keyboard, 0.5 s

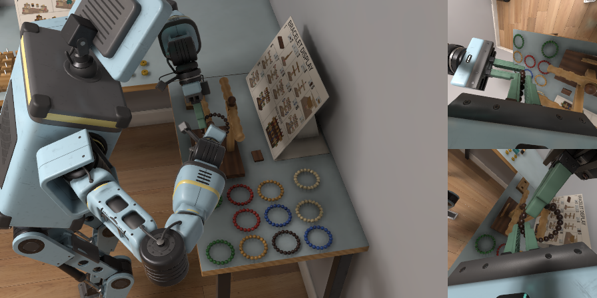R -28 1223 1156, -1 58 82, 49 -71 51, 11. L -45 1193 1186, 26 79 -55, 0 57 82, 10. Base. Camera 1481, 1 74 67, 100 -1 0

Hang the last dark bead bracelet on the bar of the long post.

R> d1 r8 s13 z15 L> w1 x10
